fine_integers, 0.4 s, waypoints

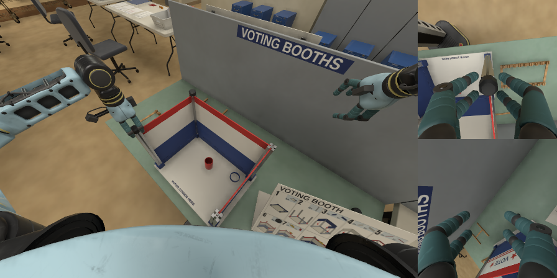R 488 -397 478, 52 -7 -85, -85 0 -52, 56, tips 19 -37 131, 19 36 131, -19 36 131, -19 -36 131. L 430 308 365, -1 1 -100, 72 70 0, 32, tips 18 26 131, 19 -22 131, -19 -23 131, -19 25 131. Base. Camera 124 5 781, 55 4 -83, 7 -100 0
48777,-39663,47822,-19147,19540,-6176,5650,1912,-3660,13095,1857,3610,13076,-1857,3618,13117,-1857,-3619,13094,42998,30839,36509,-12146,-28856,-16,3243,1812,2619,13109,1857,-2244,13147,-1857,-2293,13104,-1857,2484,13117,0,0,0

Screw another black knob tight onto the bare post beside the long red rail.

48720,-39675,47850,-19145,19537,-6185,5686,1910,-3713,13092,1857,3653,13074,-1857,3658,13115,-1857,-3702,13092,43340,31426,42079,-10321,-30256,-465,2795,1843,2269,13126,1857,-2225,13157,-1857,-2218,13104,-1857,2266,13111,2,12,4
